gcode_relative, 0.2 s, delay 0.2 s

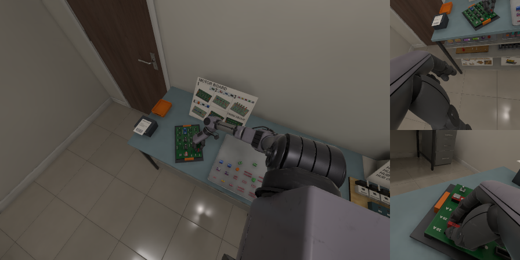R 325 -396 40, -19 36 -91, 82 57 5, 0, tips 16 42 123, 21 56 125, 5 52 124, -12 43 56, -28 41 51. L 347 279 370, -23 8 -97, -55 81 20, 96, tips 15 12 123, 26 -105 124, 5 -106 125, -16 -106 122, -40 -102 103. Base. Head -64 60. Camera 189 -60 936, 22 -45 -87, -90 -44 0

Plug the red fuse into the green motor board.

T1 G91 G1 X-0.1 Y0.5 Z-3.9 A-0.8 B-0.5 C0.1 S0.3
